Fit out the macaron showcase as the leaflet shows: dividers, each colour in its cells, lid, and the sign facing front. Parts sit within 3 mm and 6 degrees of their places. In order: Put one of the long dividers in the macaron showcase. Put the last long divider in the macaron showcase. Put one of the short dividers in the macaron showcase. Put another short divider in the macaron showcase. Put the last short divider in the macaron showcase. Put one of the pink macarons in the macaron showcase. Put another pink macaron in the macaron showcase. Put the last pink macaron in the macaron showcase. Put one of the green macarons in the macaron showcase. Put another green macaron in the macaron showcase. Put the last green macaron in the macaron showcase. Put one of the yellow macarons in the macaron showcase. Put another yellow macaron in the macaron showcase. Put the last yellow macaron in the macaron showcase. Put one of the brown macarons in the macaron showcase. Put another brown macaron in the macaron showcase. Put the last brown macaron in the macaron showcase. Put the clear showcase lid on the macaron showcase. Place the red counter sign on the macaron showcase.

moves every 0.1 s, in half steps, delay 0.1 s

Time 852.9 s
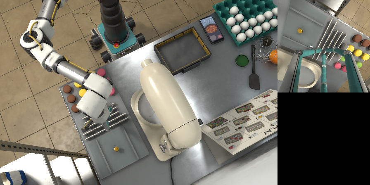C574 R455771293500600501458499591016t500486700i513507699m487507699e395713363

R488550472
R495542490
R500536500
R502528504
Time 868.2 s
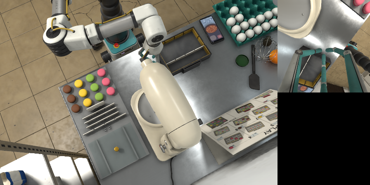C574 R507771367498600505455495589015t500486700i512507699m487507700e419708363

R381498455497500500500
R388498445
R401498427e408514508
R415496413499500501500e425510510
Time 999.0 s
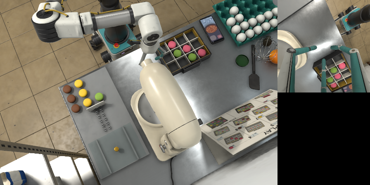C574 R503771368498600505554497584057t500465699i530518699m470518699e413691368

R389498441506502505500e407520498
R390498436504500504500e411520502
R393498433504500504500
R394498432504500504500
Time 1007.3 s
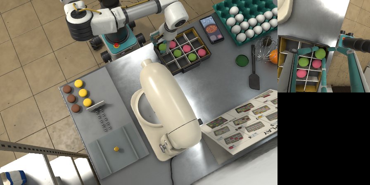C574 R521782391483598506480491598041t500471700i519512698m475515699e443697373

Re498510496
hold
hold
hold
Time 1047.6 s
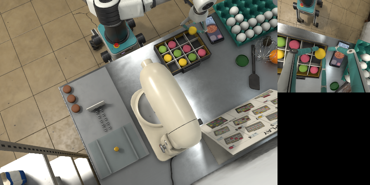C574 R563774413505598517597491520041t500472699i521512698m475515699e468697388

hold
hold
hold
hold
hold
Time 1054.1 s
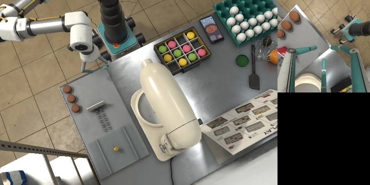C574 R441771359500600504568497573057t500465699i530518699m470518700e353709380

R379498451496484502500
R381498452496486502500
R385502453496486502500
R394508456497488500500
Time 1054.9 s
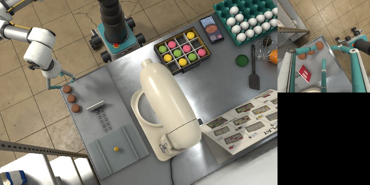C574 R402775343501600501555499583057t500465699i530518699m470518700e332723398

R497536500
R500528503
R503520503
R502512504
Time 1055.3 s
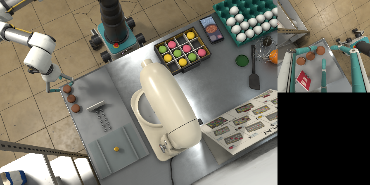C574 R400781342500600501554500584057t500465699i530518699m470518700e331725400

R502506504
hold
hold
hold
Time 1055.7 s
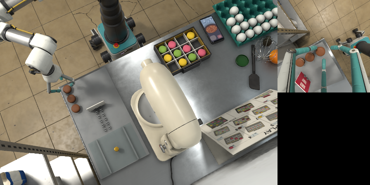C574 R400784342500600500554500584057t500465699i530518699m470518700e331725400

hold
hold
R503496503
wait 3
R503508503
R504518501
R504524501
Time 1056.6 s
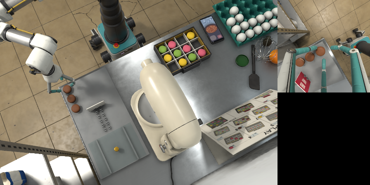C574 R401784342500600500554500584057t500465699i530518699m470518700e331725400

R503522503
R502516504
R502510504
hold
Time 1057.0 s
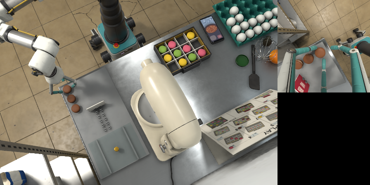C574 R401788342500600500554500584057t500465699i530518699m470518700e331726400

hold
hold
R499498501t500503500i498499500m502498500
R496498502t500505500i496498500m504497500
Rt500505500i496498500m504497500
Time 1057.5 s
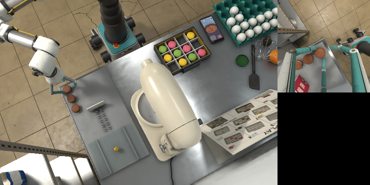C574 R401789342500600500554500584054t500467699i529517699m471517700e331726400

Rt500504500i496498500m504498500
Rt500502500i498499500
Rt500504499i496497499m505496498
Rt500503499
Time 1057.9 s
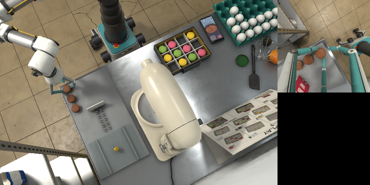C574 R400789342500600500554500584046t500471700i525515699m474516700e330726400

Rt500505499i497498499m506495498
Ri498499500m505495499
Rm504495499
R503490503
R503482503
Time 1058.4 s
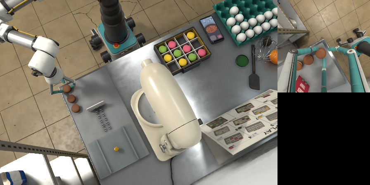C574 R400789342500600500554500584041t500471699i521512698m476516699e330726400

R503466503
R503452503
R513432507500504500500
R529420510500508500500
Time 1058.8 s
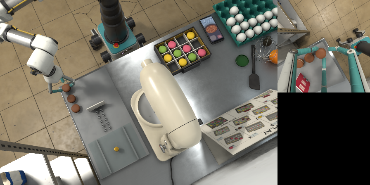C574 R401785342500600500554500584041t500471699i520512698m476516699e331725400

R563426517499512501500
R594440525499516501500
R619464531500518500500m503494499
R627482533500518500500e563444447
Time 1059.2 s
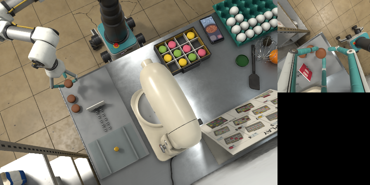C574 R410772344500600499560501580041t500471699i520512698m476516699e336721394

R632492535501520499500e567438448
R632492535500522500500
R632496535500522500500
R632496535501522499500
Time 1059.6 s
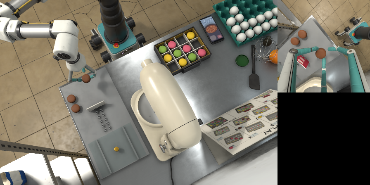C574 R432770349499600500569501572042t500471699i520512698m475515699e349711383

R632496535500524497500e593464453
R630494536500524497500e600464457
R630496536499524499500e603464462
R632496535501526499500e609472465
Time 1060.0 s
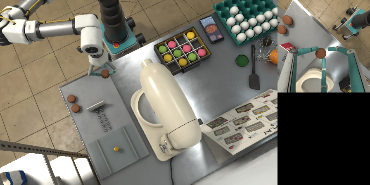C574 R456770355499600500579501562042t500471699i520512698m475515699e367704374

R632496535501526499500e615474470
R632494535500524497500e617476477
R632496535499524499500e620480483
R632496535499524499500e621482490
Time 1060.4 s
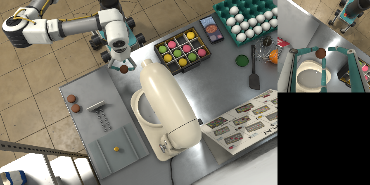C574 R479770360499600500587500549042t500471699i520512698m475515699e388698368

R633496530499522499500e623484497
R634496526500522497500e623490502
R634496520500520497500e628494509
R632496516499520499500e625500515
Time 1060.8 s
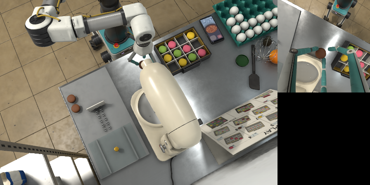C574 R502769365499600500593501536042t500471699i520512698m475515699e411694367

R628496515499518499500e620504521
R621498514499516499500e617506527
R605502513499512499500
R587508509499510499500
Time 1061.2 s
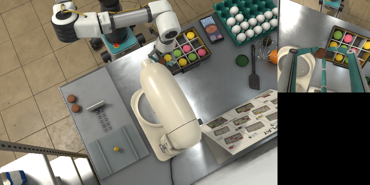C574 R525769368499600500597501525042t500471699i520512698m475515699e434694371

R561516508
R536524506
R516526504
R506526503
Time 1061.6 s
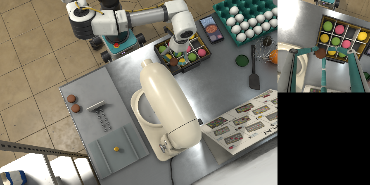C574 R538772369499600500598501521042t500471699i520512698m475515699e446697374

R503520503
R500514503
R500506503
hold
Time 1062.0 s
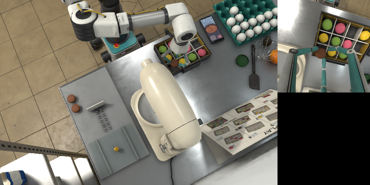C574 R538776369500600500598500521042t500471699i520512698m475515699e447699374

hold
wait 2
R500508503
R500518503
R500526503e501510499
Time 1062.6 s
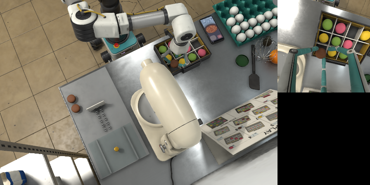C574 R538777369500600500598500521042t500471699i520512698m475515699e446699373

R500528503
R500522503
R499516504
hold
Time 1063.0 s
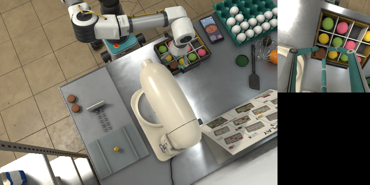C574 R538782369500600500598500521042t500471699i520512698m475515699e447701373

R500502503
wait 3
Rt500503499m503496499
Rt500501500m501499500
Rt500499500m499500500
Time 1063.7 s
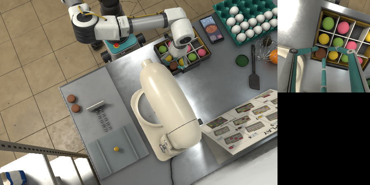C574 R538783369500600500598500521042t500471699i520512698m475515699e447701373

Rt500499500i501501500m499500500
Rt500498500i502501500m498501500
Rt500498500i503502500m498501500
Rt500496500i506503500m496502500
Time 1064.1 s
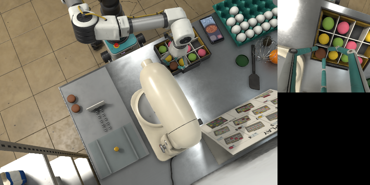C574 R538783369500600500598500521045t500470699i521513698m473516699e447701373

Ri507504501m497501500
Rm497501500
Rt500499500i503502501m497501500
Rm496501500
